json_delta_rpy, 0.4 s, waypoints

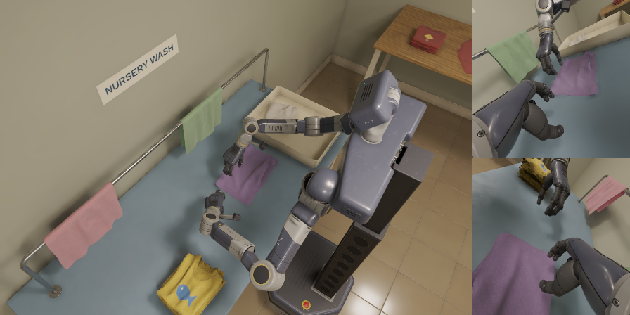R 518 47 890, 0 0 -100, 16 99 0, 52, tips 15 13 125, 24 80 125, 6 80 125, -10 41 65, -22 39 60. L 447 246 892, 4 -33 -94, -58 76 -29, 62, tips 15 -8 124, 24 -85 125, 6 -86 125, -10 -40 66, -21 -39 59. Base. Camera -9 848 2218, 33 -51 -79, -82 -57 3

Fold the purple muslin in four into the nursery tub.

{"right": {"position": {"x": 28.0, "y": 63.0, "z": -25.8}, "rotation": {"roll": -5.4, "pitch": 0.3, "yaw": 3.3}, "thumb": {"thumb_x": 0.2, "thumb_y": 0.3, "thumb_z": 0.0}, "index": {"index_x": 0.0, "index_y": 0.2, "index_z": 0.0}, "middle": {"middle_x": -0.1, "middle_y": -0.4, "middle_z": 0.0}, "ring": {"ring_x": 0.0, "ring_y": 0.2, "ring_z": -0.6}, "little": {"little_x": 0.2, "little_y": 0.0, "little_z": 0.0}}, "left": {"position": {"x": 16.5, "y": 18.2, "z": 0.2}, "rotation": {"roll": 1.1, "pitch": 1.7, "yaw": 2.9}, "grip": 0.65, "thumb": {"thumb_x": 0.1, "thumb_y": 0.2, "thumb_z": 0.0}, "index": {"index_x": 0.0, "index_y": -0.2, "index_z": 0.0}, "middle": {"middle_x": 0.0, "middle_y": -0.2, "middle_z": 0.0}, "little": {"little_x": 0.6, "little_y": -0.2, "little_z": -0.1}}, "base": {"forward": 0.0, "left": -0.2, "turn_left": 0.0}}
